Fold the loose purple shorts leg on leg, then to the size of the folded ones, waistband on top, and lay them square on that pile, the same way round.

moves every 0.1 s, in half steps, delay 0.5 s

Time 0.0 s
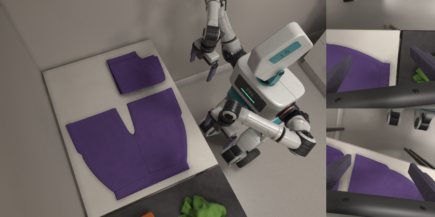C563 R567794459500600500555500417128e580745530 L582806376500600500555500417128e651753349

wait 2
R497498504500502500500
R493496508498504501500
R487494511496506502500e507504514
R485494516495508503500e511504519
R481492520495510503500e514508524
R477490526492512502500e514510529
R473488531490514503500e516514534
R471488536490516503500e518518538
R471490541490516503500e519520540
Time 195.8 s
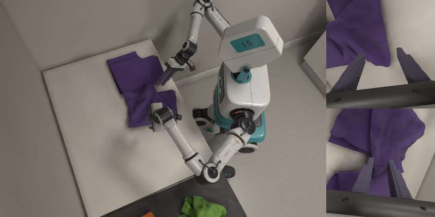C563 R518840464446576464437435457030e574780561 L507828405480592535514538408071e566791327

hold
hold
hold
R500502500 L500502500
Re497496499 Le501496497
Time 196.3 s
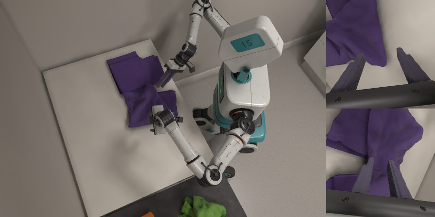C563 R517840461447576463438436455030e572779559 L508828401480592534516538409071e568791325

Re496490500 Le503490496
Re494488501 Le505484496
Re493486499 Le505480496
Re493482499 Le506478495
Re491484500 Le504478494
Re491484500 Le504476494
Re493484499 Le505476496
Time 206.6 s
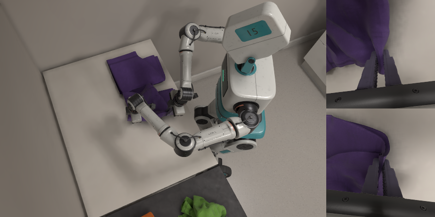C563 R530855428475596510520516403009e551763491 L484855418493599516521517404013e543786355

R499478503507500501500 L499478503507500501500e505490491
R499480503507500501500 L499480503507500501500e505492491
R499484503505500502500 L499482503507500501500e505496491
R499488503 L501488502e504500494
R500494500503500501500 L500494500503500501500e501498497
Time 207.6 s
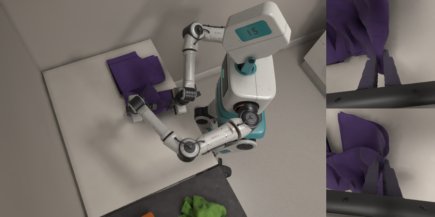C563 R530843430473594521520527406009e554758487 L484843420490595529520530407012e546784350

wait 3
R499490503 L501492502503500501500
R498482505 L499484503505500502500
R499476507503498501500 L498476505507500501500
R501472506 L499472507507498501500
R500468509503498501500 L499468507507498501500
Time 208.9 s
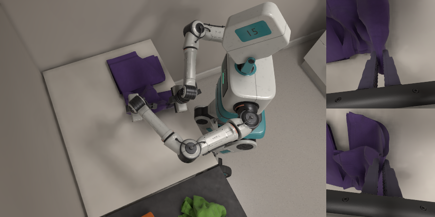C563 R529837431472593523520529406009e555754488 L484837421489593534520536409011e547782348

R494454520505498502500 L497454517512498503500
R495454522505498502500 L497454517512496503500
R494452525505498502500e514472520 L495452518515496504500
R496450529504496500500e513472523 L497450521515496504500
R494450529504494500500e512476525 L496452524513496505500
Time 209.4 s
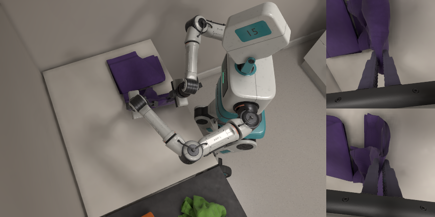C563 R529828435471592525522532408009e557750491 L483828424486589543520545413011e548781346

R491452533505496502500 L494452525513496505500
R492454535505496502500 L493454528512496503500
R492456535505496502500 L493456528512494503500
R491460537505496502500 L494460529513494505500
R489464538505496502500 L492464530513496505500
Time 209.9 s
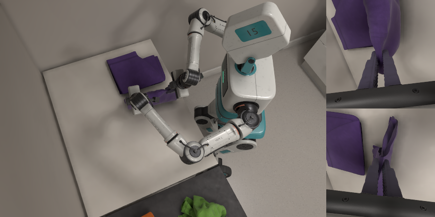C563 R527813442469591528525536410009e560742498 L482813430481582554522557421011e549778345

R489468536504496500500 L491466531511496504500
R489470536504496500500 L491468531508496503500
R487472537504496503500e520478528 L490470529508496503500
R489474536504496503500e528470526 L491474531508496503500
R490476536503496501500e522480527 L492478530508496503500
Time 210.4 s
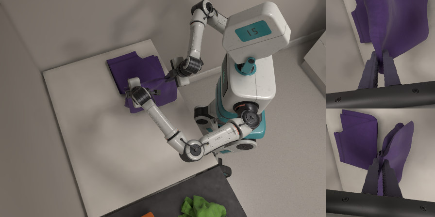C563 R525801452466589531528541413009e563738506 L480802437476574562523567429011e548777347

R490480534503496501500e511492528 L491480528508496503500
R489484532e508496525 L491484527506496504500
R491486528503498501500 L492484524506498504500
R492488524 L492488521505498502500
R493490519502498499500 L494490516
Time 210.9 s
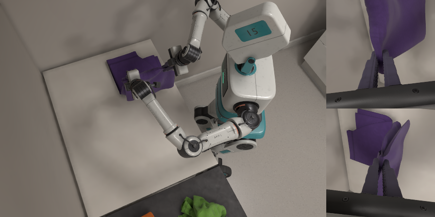C563 R521794462464588532531544416009e568733513 L478794446472569567524572435011e546775352

R496494511 L497494508
hold
hold
hold
hold
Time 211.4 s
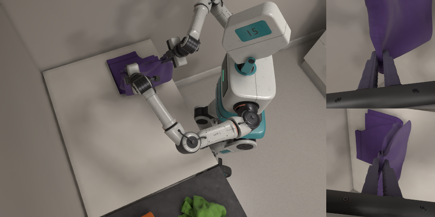C563 R519790470463587532533545417009e569733519 L476790452469565569524576440011e545774355

hold
hold
hold
hold
hold
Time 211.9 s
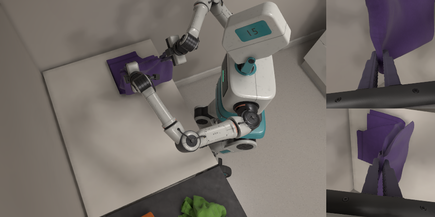C563 R518790471463587532533545417009e570733520 L475789453469565570524576440011e544774355

hold
hold
hold
hold
hold
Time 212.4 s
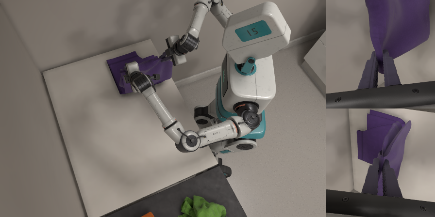C563 R518790471463587533533545417009e570733519 L475789453469565570524576440011e544774355

hold
hold
hold
hold
hold
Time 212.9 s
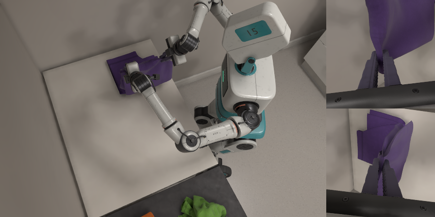C563 R518790471463587532533545417009e570733519 L475789453469565570524576440011e544774355

hold
hold
hold
hold
hold
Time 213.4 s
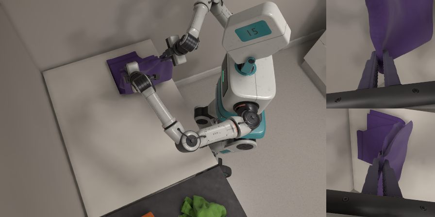C563 R518790471463587533533545417009e570733519 L475789453469565570524576440011e544774355

hold
hold
hold
hold
hold
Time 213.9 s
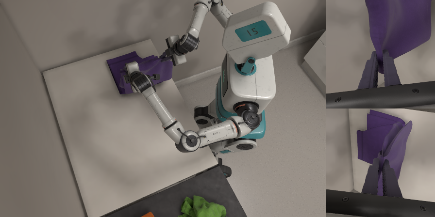C563 R518790471463587533533545417009e570733519 L475789453469565570524576440011e544774355

hold
hold
hold
hold
hold
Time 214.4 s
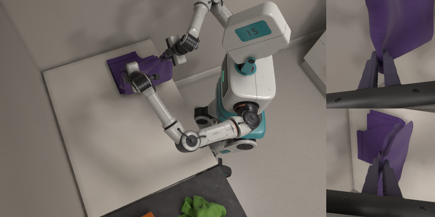C563 R518790471463587532533545417009e570733519 L475789453469565570524576440011e544774355

hold
hold
hold
hold
hold
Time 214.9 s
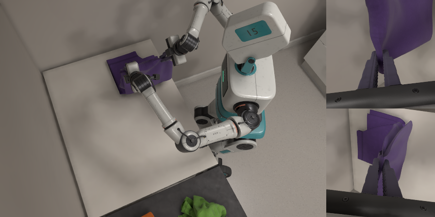C563 R518790471463587532533545417009e570733519 L475789453469565570524576440011e544774355

hold
hold
R499500498 L500500496501498502500 B500500498
R500500496500498500500 L499500494 B500500495
R499498494 L498500492 B500500492
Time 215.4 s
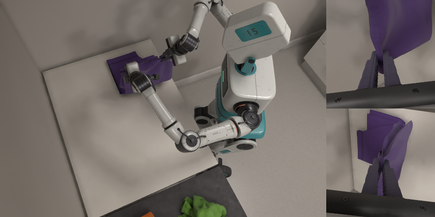C563 R518790471463587533533545417009e570733519 L475789453469565570524576440011e544774355

R498498492501498502500 L499498489500498500500 B500500489
R497500488501496502500 L499498483500496500500 B500500486
R498500486500496500500 L499498479500496500500e509494482 B500500484
R496498482500496500500 L499500474502496499500 B500500482
R495498476500494500500 L500500467502494499500 B500500480
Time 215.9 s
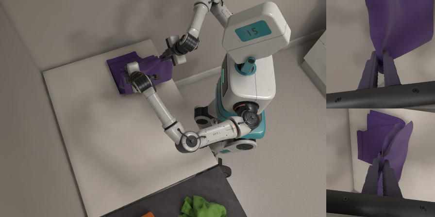C563 R519790471463587533533545417009e570733520 L475789454468564570523577440011e543774356

R496500473500492500500 L499500465500494500500 B500500479
R493500472500492500500 L497498461500492500500 B500500478
R492498470500492500500 L498498459500492500500 B500500478
R493498468500492500500 L497498457500492500500 B500500478
R493500468500492500500 L496498455500492500500 B500500479
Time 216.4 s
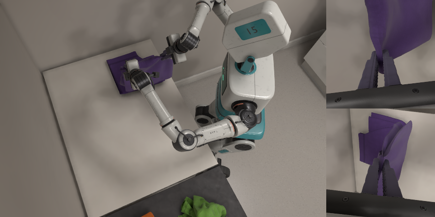C563 R519789474463587534531545416009e573733520 L475789457470564571522577440011e541773356

R492500470500492500500 L496500455500492500500 B500500481
R492498470501492502500 L497500457500492500500 B500500483
R492498470501492502500 L499500461500494500500 B500500485
R494500474500494500500 L499498465500494500500 B500500487
R494500478500494500500 L499500470500494500500 B500500490
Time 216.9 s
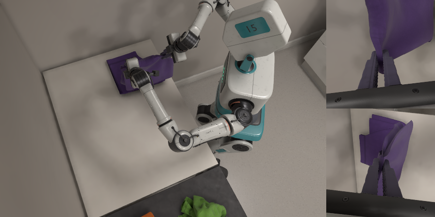C563 R520789475464587534530545416009e577733520 L476789459471564571522577440011e537774356

R496500482500494500500 L499500474500496500500 B500500493
R497498484500496500500 L499498479500496500500 B500500496
R498498486 L498498481500496500500
R499500489500498500500 L498498486
R498500492 L499500489500498500500
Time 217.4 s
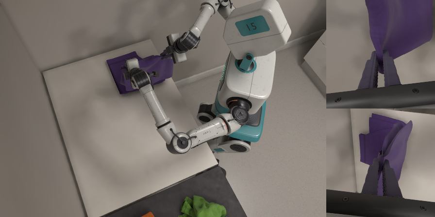C563 R519789475464587534530545416009e580734518 L475789458471564571522577440011e535775354

R498498496500498500500 L500500496
R500498500
hold
hold
hold
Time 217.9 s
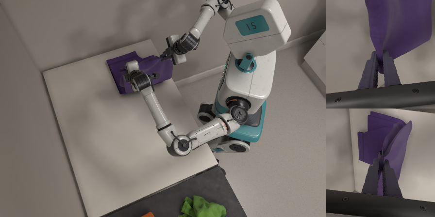C563 R519790472463587533532545417009e580735515 L475789454469565570523576440011e536776351

L500500500
hold
R498500505 L498500505
R493500514 L495498513503500501500
R491500522503500501500 L492498520
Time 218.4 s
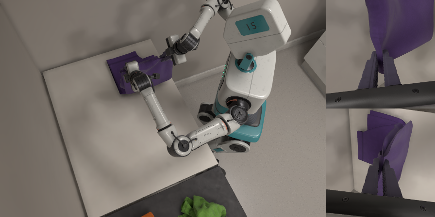C563 R519789472463587533533545417009e580735515 L475789454469565569524576440011e536776351

R492498524 L490498525504500503500
R491498527503500501500 L489498528505500502500
R486498531504500503500 L487498528505498502500
R485500534505498502500 L485498534505498502500
R486500536 L483500535506500504500
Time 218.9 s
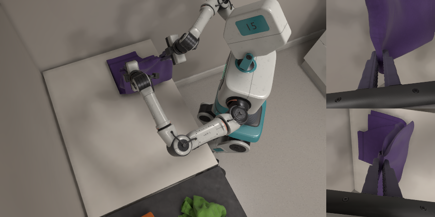C563 R518790474463587533533545417009e580735517 L474789456469564570524577440011e535776353

R483500539503500501500 L483500539508500503500
R482500542505500502500 L483500539508500503500
R482498542505500502500 L482498542506500504500
R482498542505500502500 L480498543506498504500
R481498544504500503500 L481500544508498503500
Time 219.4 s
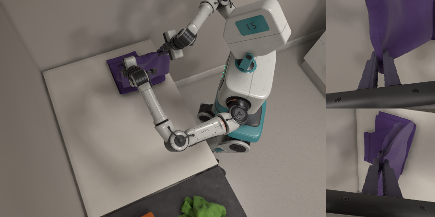C563 R514789482462585535533548419009e581736522 L471789464467561572523579444011e532777359

R480498547504500503500 L480500545509500505500
R480500547505500502500 L480500545509500505500
R480500547505500502500 L480500547508498503500
R480500547505498502500 L480500547508498503500
R479500550505500502500 L480500547508500503500
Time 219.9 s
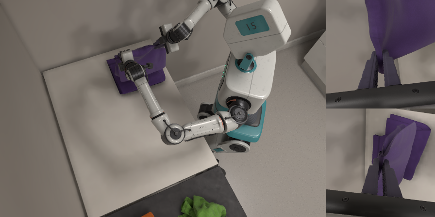C563 R509790493461583538532552421009e581737528 L466789476466555576521583449011e528778367

R480502547505500502500 L480502545508500503500
R480504545506500504500 L480504545507498505500
R482506546506500504500 L481506544507498505500
R481506544505500502497 L483506544506500504500
R482506542504500503500 L482504542508500503500
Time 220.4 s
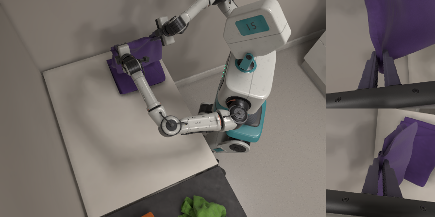C563 R504790507459581541532555423009e582739534 L460790489464549580519587455011e526780378

R484506541505500502500 L481506540508498503500
R485506538505500502500e505502511 L482508537505498502500
R484506536504500503500 L484506536505500502500
R487506533504500503500 L485506534506500504500
R488506530 L486508531506500504500
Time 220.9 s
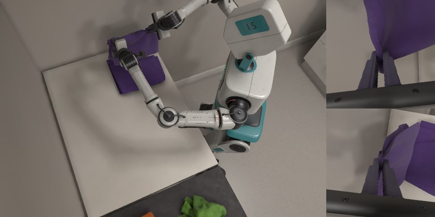C563 R498791519458578545530559425009e583742539 L455791501463543582516590460011e524783389

R488506530504498500500 L489506528
R490506525 L490502525504498503500
R492504520504500503500 L492502521505498502500
R493502517 L494504516
R496502511 L495502509
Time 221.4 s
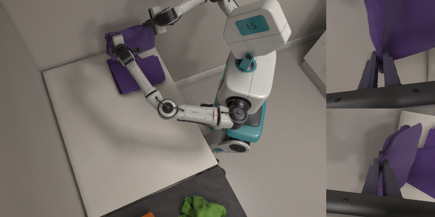C563 R494793530456576548529562427009e584744543 L450794512462538584514593465011e525786400

hold
hold
hold
hold
hold
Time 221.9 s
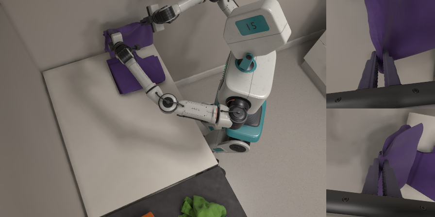C563 R491795535455575549529564429009e584745544 L448795517461534585513594468011e526787406

hold
L499498498
hold
L500498500
hold
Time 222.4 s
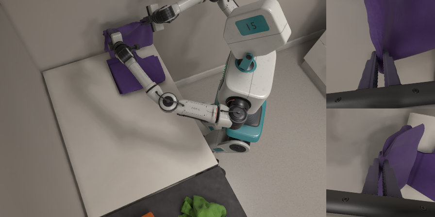C563 R491795536455575549529564429009e584745545 L448795518461535585513594468011e526787407

hold
L500498500
hold
hold
hold
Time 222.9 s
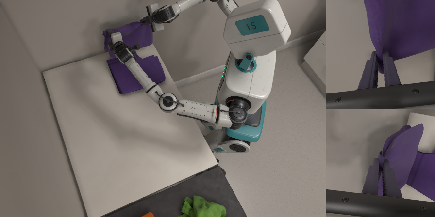C563 R491795536455575549529564429009e584745545 L448795517461535585513594468011e526787407

hold
hold
hold
hold
hold
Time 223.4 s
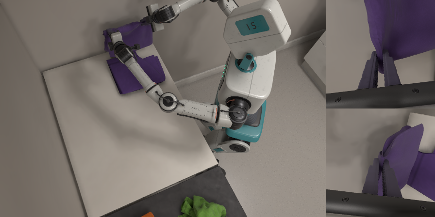C563 R491795536455575549529564429009e584745545 L448795518461535585513594468011e526787407

hold
hold
hold
hold
hold
hold
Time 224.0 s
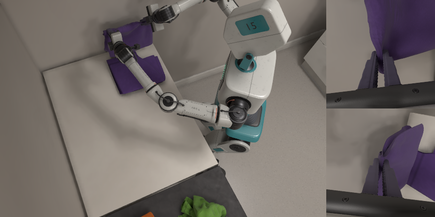C563 R491795536455575549529564429009e584745545 L448795518461535585513594468011e526787407

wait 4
R502506499 L500506500
R502514499 L500516500
R500522500 L499524498
R500526500 L501526497
R501530497 L502526499
R503532496 L502530499497500499500
R502534495 L504536494495500498500
R503536492 L506538488495500498500
R505540487500498500500 L507540486495498498500
R508540485 L507540483494498496500
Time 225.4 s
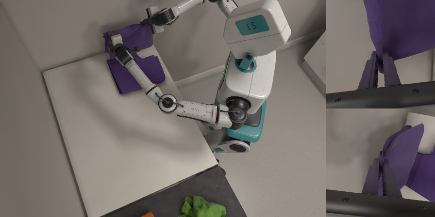C563 R491800536455575549529564429009e583747546 L448800517461534585513594468011e526790406

R511536481 L510536480491500495500
R512532474 L511532472491500495500
R514530469502498499500 L516530468491500495500
R517530465 L518530463489500496500
R519530460 L519530460489500496500
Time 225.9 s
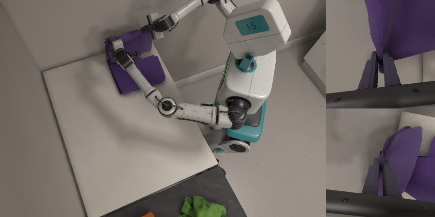C563 R492810534455575549530564429009e582750546 L449810515461539583515592464011e525793403

R519530460 L518528458489498496500e498490459
R519530462 L519530460490498494500e501488460
R518530463500498500500 L519530462491500495500e501496464
R516530464 L518532463491500495500
R515532466 L516534464491500495500
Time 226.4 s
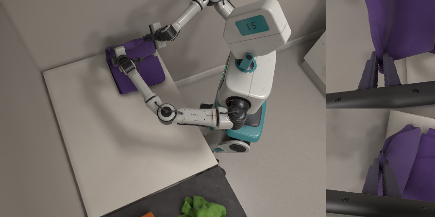C563 R496819526455574549530565430008e579752544 L453819507462547579519588457011e525794395

R516532468 L517532465491500495500
R516530468500498500500 L517530465491498495500
R516530468 L515530466492498497500
R514530469e487506477 L514528469492500497500
R513526472 L514528469494500496500
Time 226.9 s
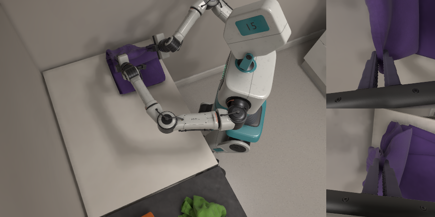C563 R501828515454574549531565430008e574755539 L458828496463556574523583448011e525793383

R513524472 L513526472494500496500
R512524474 L512524474495500498500
R511522477 L511522477495500498500
R508518480503500501500 L510520480496500497500
R508516480 L509516482496500497500
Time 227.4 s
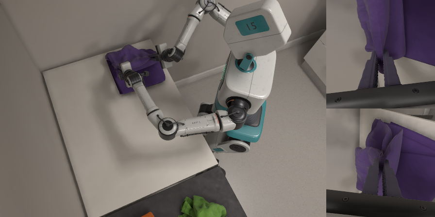C563 R504836507454574548531565430008e571757534 L462836487464562569526578443011e526793377

R507516483 L507514483496500497500
R507514486 L506512488
L504508494
hold
hold
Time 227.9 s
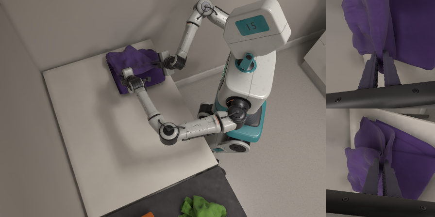C563 R508843500453574549531566431008e567760527 L465843480466567566528574439011e527794371

hold
hold
L499500498
R501502497 L500502496498500501500
R503502492 L503502492
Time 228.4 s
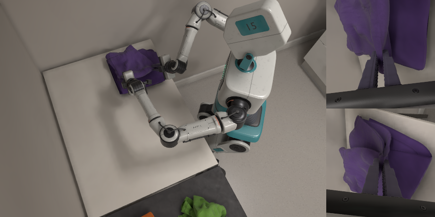C563 R509845497453574549531565431008e567761526 L466845478466568565528573438011e528795369

R506504488503500501500 L505504491
R507506488 L506506488499500498500
R507508486 L507508486
R506508484 L508506485
R507508483503498501500 L507508483497500499500
R508508485 L507508483
R508510485 L506508484
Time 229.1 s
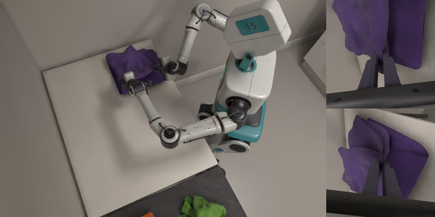C563 R510846496453573550531566432008e566761525 L467846476466568565528573438011e528794368

R507510483501500502500 L507510486
R507508486 L507510488497500499500
R506508488 L506508488
R504506489502500499500 L504506489
R503506492 L505506491
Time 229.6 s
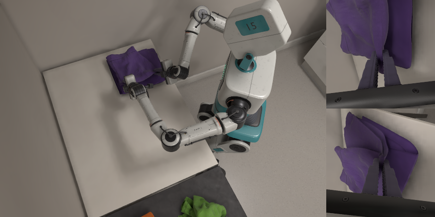C563 R512848491452572550531567433008e564763520 L469848471467570564529572437011e530795364

R502504495
hold
L500500500
hold
hold
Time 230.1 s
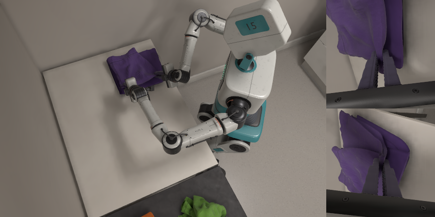C563 R513850488452571551531568434009e563765516 L470850468467570563529571436011e531795361

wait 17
R503500496501502502500 L501500497500502500500
R504500494503502501500 L501502497503502501500
R505502491503502501500 L500502496504502503500
R505502491503504501500 L502502495505504502500
R506504488505504502500 L502502495505504502500
R505504487505504502500 L501504493505504502500
R506502488 L504502494505504502500
